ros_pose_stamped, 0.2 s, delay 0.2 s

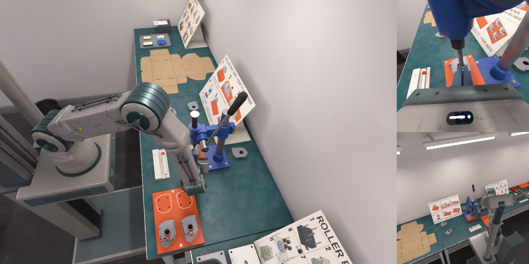R 514 -17 99, 19 87 -47, 98 -21 0, 2. Camera 398 -526 888, 16 62 -77, 98 -22 2
pose: {position: {x: 0.5142, y: -0.0166, z: 0.0992}, orientation: {x: -0.666, y: -0.538, z: -0.403, w: 0.324}}
gripper: {position: 0.0020}

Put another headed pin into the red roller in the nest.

pose: {position: {x: 0.5137, y: -0.0167, z: 0.0968}, orientation: {x: -0.674, y: -0.529, z: -0.403, w: 0.321}}
gripper: {position: 0.0005}
